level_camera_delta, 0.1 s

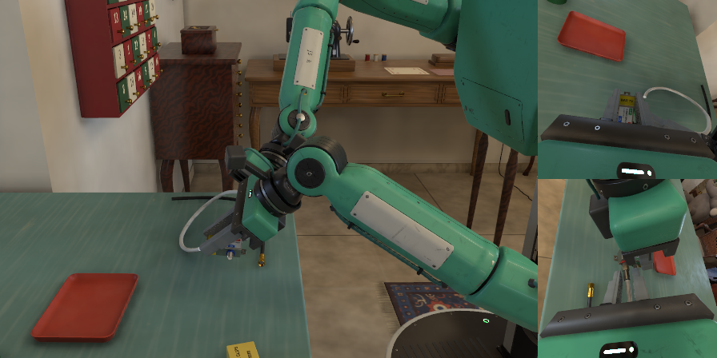R -48 381 714, -44 59 -68, -74 -67 -9, 18. L -87 377 671, -73 65 19, 5 -22 97, 24. Camera 453, 0 38 92, 100 0 0

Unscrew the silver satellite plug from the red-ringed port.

R501497497496509457500 L500499499500500500476
